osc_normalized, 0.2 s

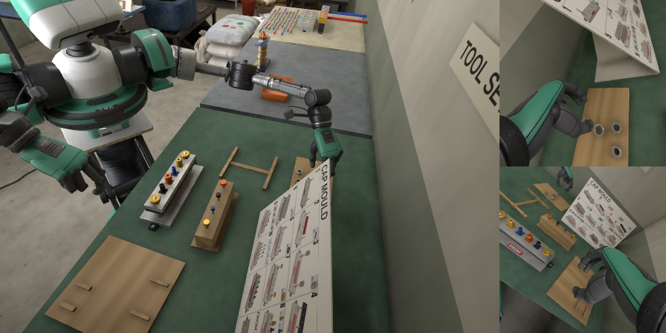R 436 -133 234, 0 1 -100, 71 70 0, 39, tips 14 20 124, 24 74 125, 6 74 125, -10 40 66, -22 39 60. L 623 454 103, 0 -1 -100, -96 28 0, 40, tips 15 -19 124, 24 -74 125, 6 -75 125, -10 -40 66, -21 -39 59. Base. Camera 968 -104 702, -56 46 -70, 60 80 4

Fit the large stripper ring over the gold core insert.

[0.000, 0.000, 0.000, 0.000, 0.000, 0.000, 0.19, 0.000, 0.000, 0.000, 0.000, 0.000, 0.000, 0.000, 0.000, 0.000, 0.000, 0.000, 0.000, 0.000, 0.000, 0.000, 0.063, 0.182, -0.135, 0.003, 0.004, 0.188, 0.17, 0.000, 0.000, 0.000, 0.000, 0.000, 0.000, 0.000, 0.000, 0.000, 0.000, 0.000, 0.000, 0.000, 0.000, 0.000, 0.000, 0.000, 0.000]
